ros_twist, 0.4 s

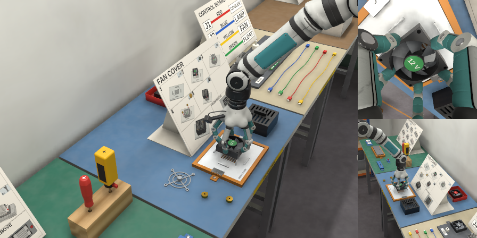R 525 323 68, 0 1 -100, 36 -93 -1, 79, tips 0 -52 146, 42 -15 146, 25 37 146, -25 37 146, -44 -16 146. Base. Camera -206 1064 922, 66 -46 -59, -58 -81 -1

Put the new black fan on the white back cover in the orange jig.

twist: {linear: {x: 0.000, y: 0.000, z: -0.027}, angular: {x: 0.00, y: 0.00, z: 0.00}}
gripper: {position: 0.064}
thumb: {thumb_x: 0.000, thumb_y: 0.000, thumb_z: 0.000}
index: {index_x: 0.000, index_y: 0.000, index_z: 0.000}
middle: {middle_x: 0.000, middle_y: 0.000, middle_z: 0.000}
ring: {ring_x: 0.000, ring_y: 0.000, ring_z: 0.000}
little: {little_x: 0.000, little_y: 0.000, little_z: 0.000}
cmd_vel: {linear: {x: 0.000, y: 0.000}, angular: {z: 0.000}}
